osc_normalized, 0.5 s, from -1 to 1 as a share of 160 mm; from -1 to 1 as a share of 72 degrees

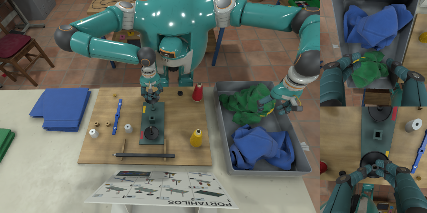R 365 -105 959, 2 0 -100, 15 -99 0, 7, tips 0 -12 144, 12 12 147, -12 12 146. L 499 369 1037, 0 0 -100, 0 -100 0, 58, tips 0 38 145, 12 -37 147, -12 -37 147. Base. Camera 877 -9 1622, -56 -7 -83, -4 100 -6

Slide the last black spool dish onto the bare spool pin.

[0.004, -0.014, -0.092, -0.003, -0.007, 0.000, 1.00, 0.000, 0.000, 0.000, 0.000, 0.000, 0.000, 0.000, 0.000, 0.000, 0.000, 0.000, 0.000, 0.000, 0.000, 0.000, 0.08, 0.000, 0.000, 0.000, 0.000, 0.000, 0.000, 0.000, 0.000, 0.000, 0.000, 0.000, 0.000]
